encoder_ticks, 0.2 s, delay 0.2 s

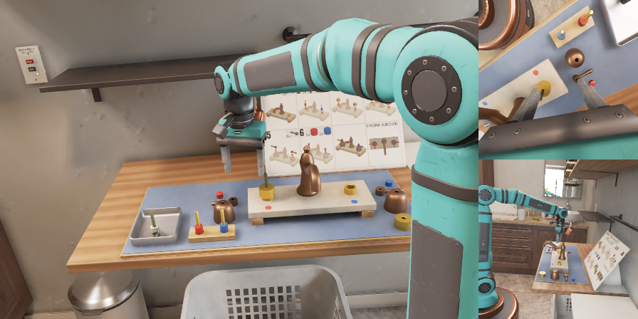R joints -20 -1 107 0 74 46, 599 197 903, 0 1 -100, 43 90 1, 74. Camera -289 292 1364, 90 -8 -44, -14 -99 -9
1820,2031,3270,2051,2887,2567,74

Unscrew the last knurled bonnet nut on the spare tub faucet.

1875,2017,3285,2046,2888,2724,74
